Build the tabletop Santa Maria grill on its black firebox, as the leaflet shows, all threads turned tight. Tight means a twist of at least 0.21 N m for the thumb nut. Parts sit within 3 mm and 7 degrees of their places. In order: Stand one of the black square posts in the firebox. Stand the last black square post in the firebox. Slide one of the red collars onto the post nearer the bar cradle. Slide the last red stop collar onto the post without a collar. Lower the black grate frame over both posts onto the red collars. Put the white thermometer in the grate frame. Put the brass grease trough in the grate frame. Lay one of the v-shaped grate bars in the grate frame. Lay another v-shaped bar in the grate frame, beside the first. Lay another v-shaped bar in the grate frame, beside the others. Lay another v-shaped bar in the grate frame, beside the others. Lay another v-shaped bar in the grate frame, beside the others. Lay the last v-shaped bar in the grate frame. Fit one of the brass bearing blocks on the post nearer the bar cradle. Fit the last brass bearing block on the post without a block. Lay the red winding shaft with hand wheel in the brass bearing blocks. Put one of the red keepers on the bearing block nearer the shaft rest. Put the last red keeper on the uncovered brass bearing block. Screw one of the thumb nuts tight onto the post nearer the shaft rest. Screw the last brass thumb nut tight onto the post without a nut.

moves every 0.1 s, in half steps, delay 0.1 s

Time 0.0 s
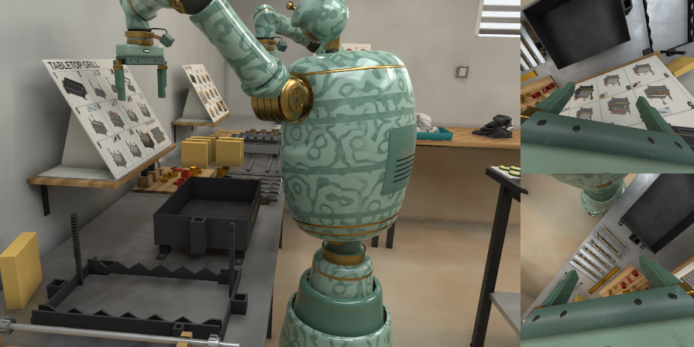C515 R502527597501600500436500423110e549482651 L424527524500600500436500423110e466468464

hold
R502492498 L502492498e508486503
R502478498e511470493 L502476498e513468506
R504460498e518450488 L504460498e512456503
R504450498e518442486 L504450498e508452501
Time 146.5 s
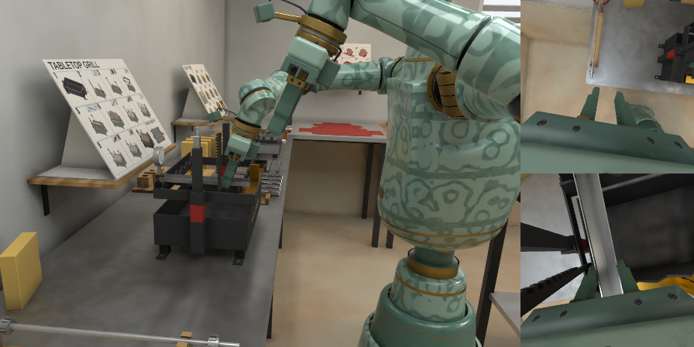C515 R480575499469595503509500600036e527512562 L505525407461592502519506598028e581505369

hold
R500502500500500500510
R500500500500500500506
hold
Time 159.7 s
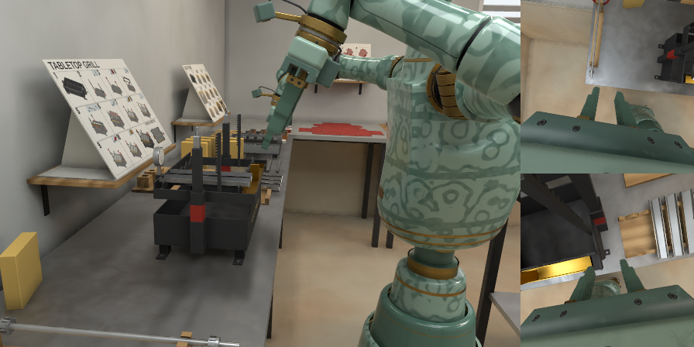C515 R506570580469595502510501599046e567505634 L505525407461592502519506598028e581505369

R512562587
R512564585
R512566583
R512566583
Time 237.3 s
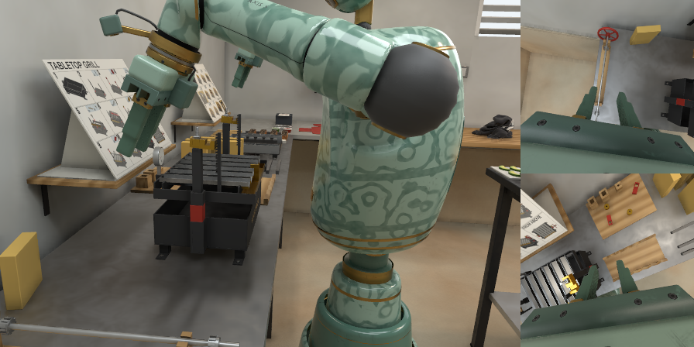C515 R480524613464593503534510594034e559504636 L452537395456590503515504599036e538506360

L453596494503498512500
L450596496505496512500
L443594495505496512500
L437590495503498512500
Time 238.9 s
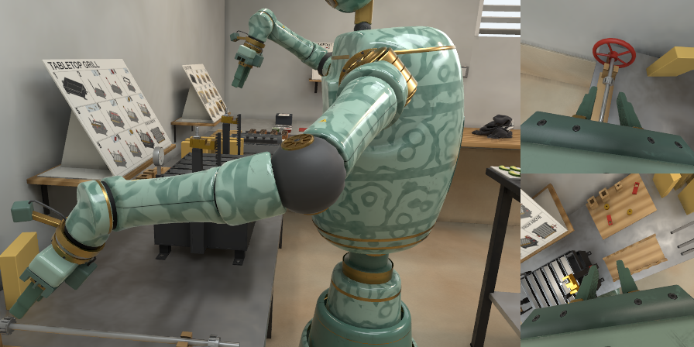C515 R480524613464593503534510594034e559504636 L412593394436577505508500600036e514531372

hold
hold
L504518500498502502500
L506536501
L506546501
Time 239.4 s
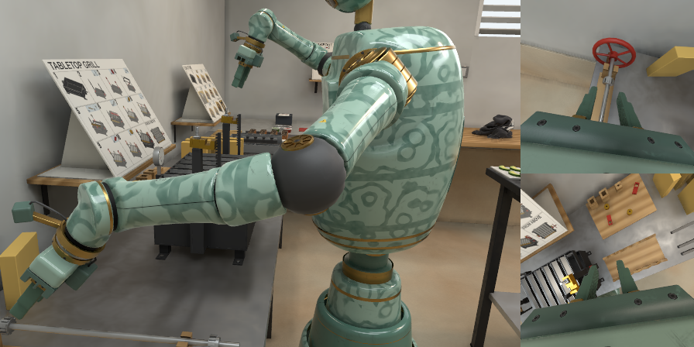C515 R480525614464593503534510594034e559504636 L412596394436576505509501600036e514533373

L502546502498500500500
L502542500
L500532500
L500518500
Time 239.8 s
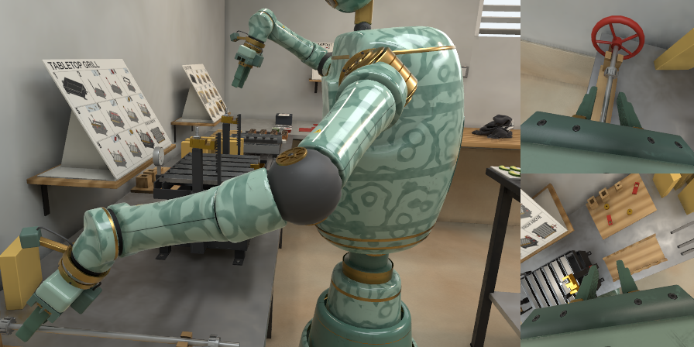C515 R480525614464593503534510594034e559504636 L413605394436576505509502600036e513537375

hold
hold
L500498500500500502464
hold
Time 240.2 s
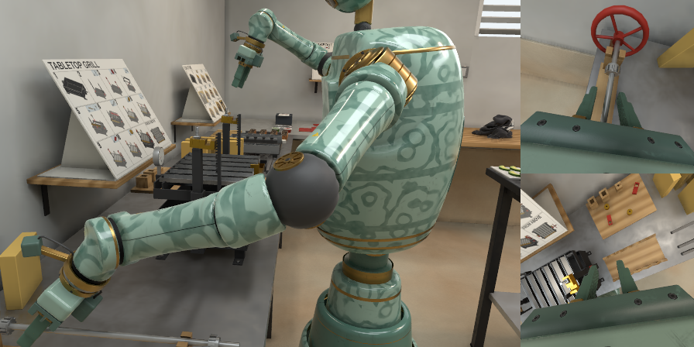C515 R480524613464593503534510594034e559504636 L413606394436576505509502600036e513537375

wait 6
L502498498
hold
hold
L502472498
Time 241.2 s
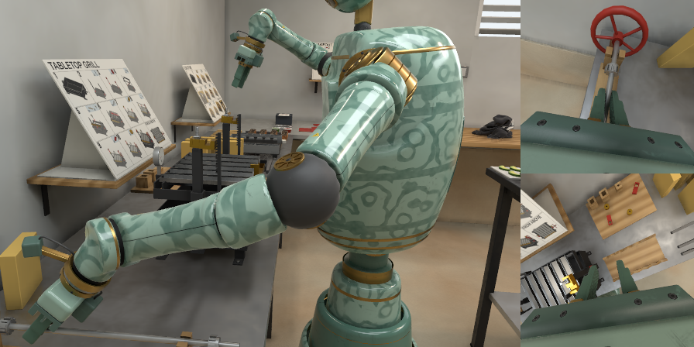C515 R480525614464593503534510594034e559504636 L413606394435576505510502600010e513537375

L502446502500502500500
L505416516500508502500
L513400533500516502500
L517390541502520502500
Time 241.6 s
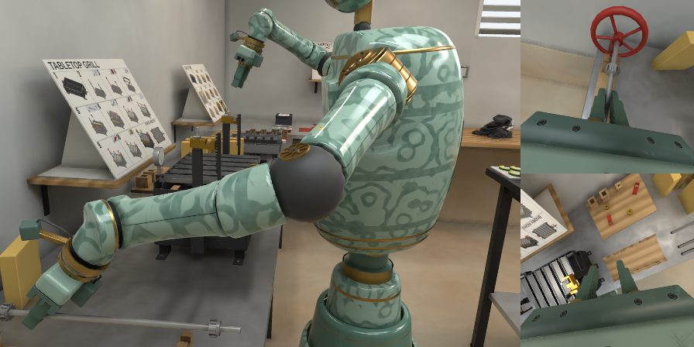C515 R480525613464593504534509594034e559504636 L414595396436577507513502599010e516530371

L518390545502522502500
L518392547500522502500
L518390549500524502500
L520392550502524502500
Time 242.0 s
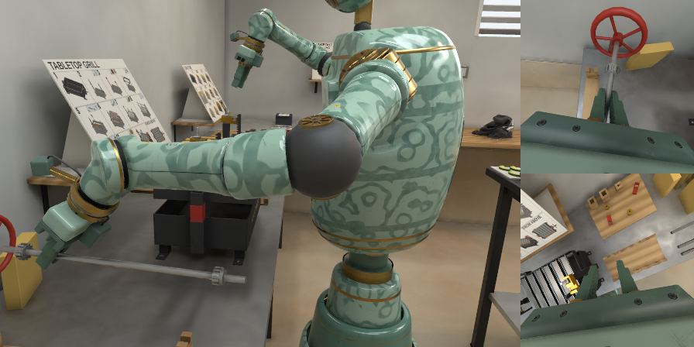C515 R480525613464593504534509594034e559504636 L418573405439577517529502596010e518523368

L522392552502524502500
L523394554500522504500
L525394558500522504500
L525398562502524502500
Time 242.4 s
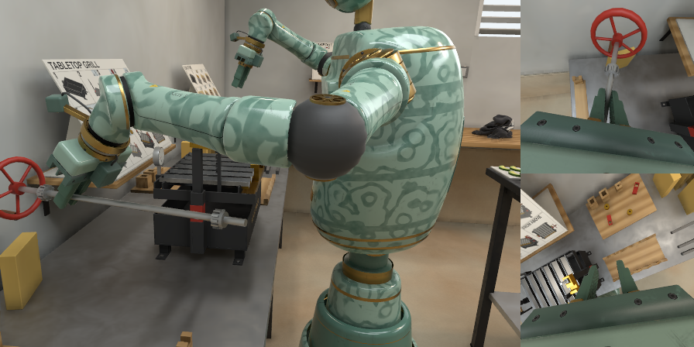C515 R480525613464593504534509594034e559504636 L422552416442577527545502590010e517518367

L527400564502524502500
L530404568502524502500
L532406572502524502500
L532410576502524502500
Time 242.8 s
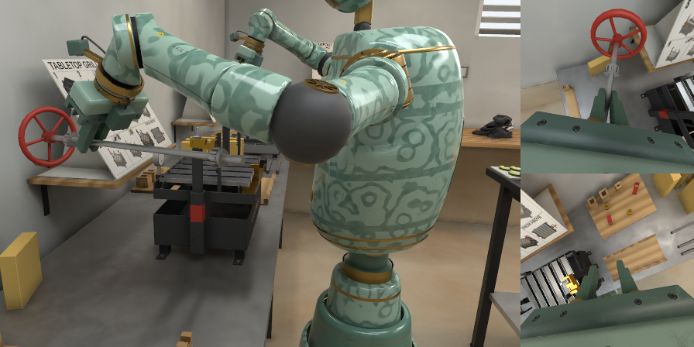C515 R480525613464593504534509594034e559504636 L428533429448577537559501581010e511514370

L533412580502524504500
L535418583500524504500e460470525
L539424587500526502500
L544432589500526498500
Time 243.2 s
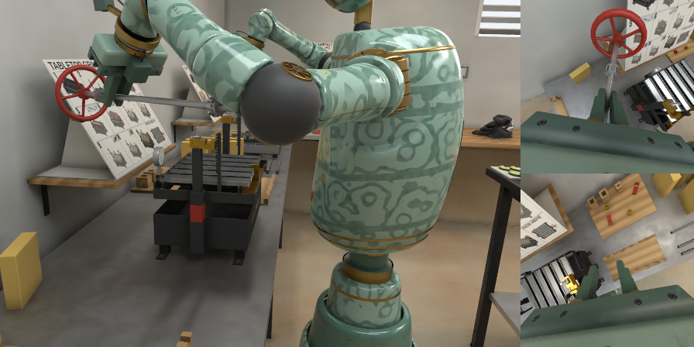C515 R480525613464593504534509594034e559504636 L435516446454576546572501569010e502508376

L544440591498526498500
L548448592498526498500
L552452592498524500500
L554460596500522500500
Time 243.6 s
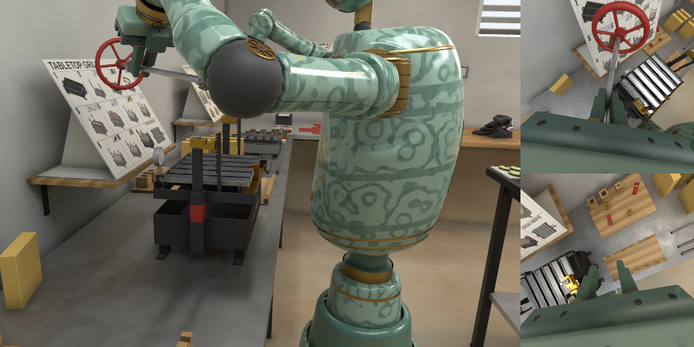C515 R480525614464593504534509594034e559504636 L443506467465576555585501553010e491503386

L554470598500522498500
L552480600500520498500
L548486600500520500500e465476561
L548494600502520500500
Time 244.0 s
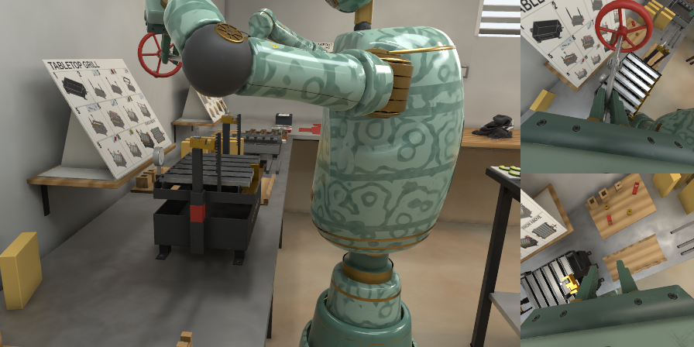C515 R480525614464593504534509594034e559504636 L453502488477577560593501536011e482498400

L549500602502520500500
L549504604502526500500
L549510606502526500500
L547516604502526500500
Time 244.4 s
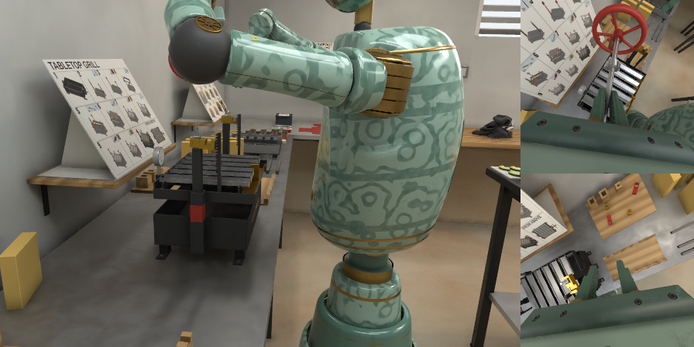C515 R480525614464593504534509594034e559504636 L463503510488577562598500519010e476497417

L547520602502526500500
L543526601502524500500
L541532601504522502500
L538542597504520502500
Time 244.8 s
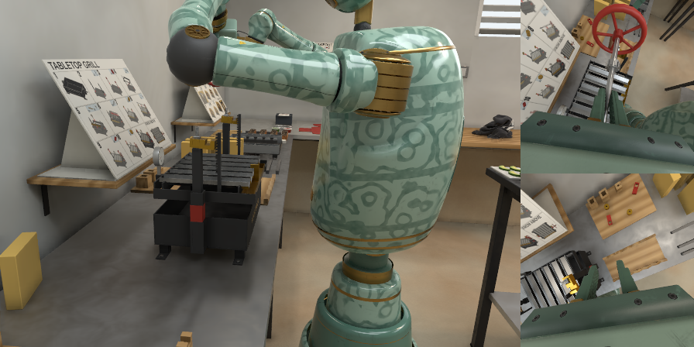C515 R480525614464593504534509594034e559504636 L471509532499578563600500501010e472501436

L534550592502516500500
L529560584502510500500
L525570578502506500500
L515578563
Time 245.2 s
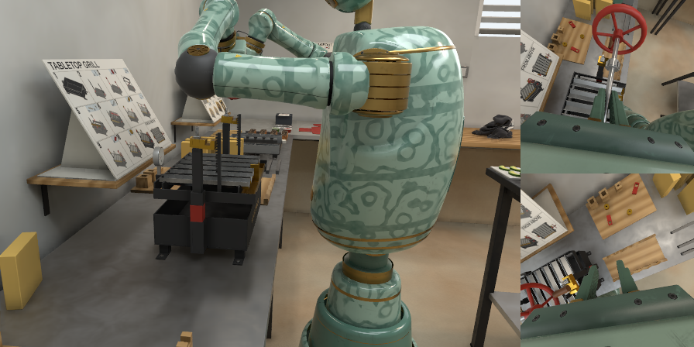C515 R480525614464593504534509594034e559504636 L478521551506577563600500491010e473510452

L508580549e511552535
L505566534e508540521
L504544522
L501522510
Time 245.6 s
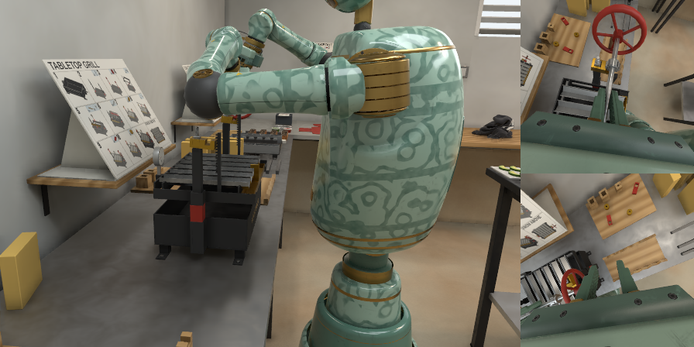C515 R480525614464593503534510594034e559504636 L479537561506577563600500491010e475518458

hold
hold
hold
L502494498504500500500
hold
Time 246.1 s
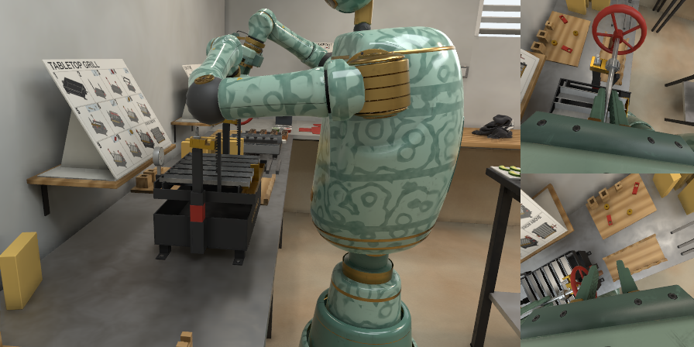C515 R480525614464593503534510594034e559504636 L479539561506577563600500491010e475519458

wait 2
L502496500
hold
L502496500
L504496500
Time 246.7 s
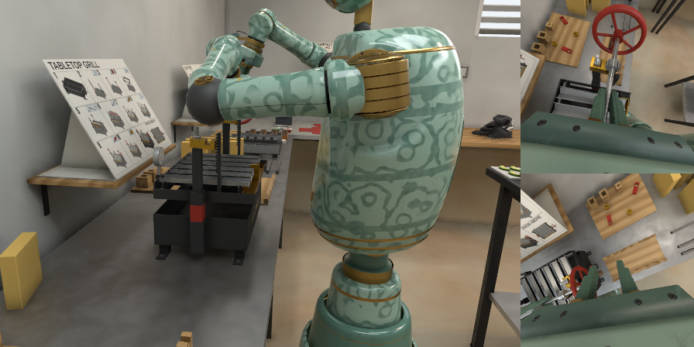C515 R480525614464593503534510594034e559504636 L479539562506577564600500491010e475519458

hold
hold
hold
L498502500508500499500
L496508502512498499500
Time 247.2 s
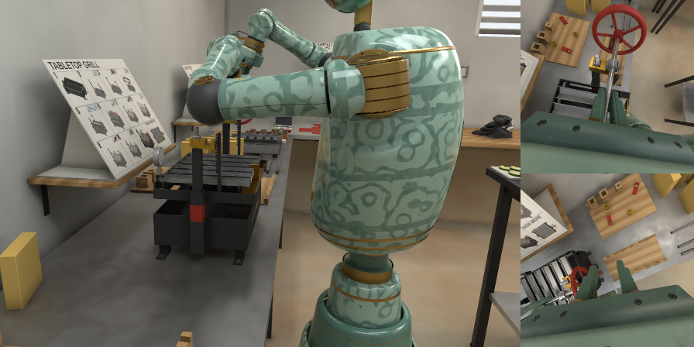C515 R480525614464593503534510594034e559504636 L479539562506576564600500491010e475521458

L496514500510498499500
L500514498506500500500
L502512498506500500500
L502508498
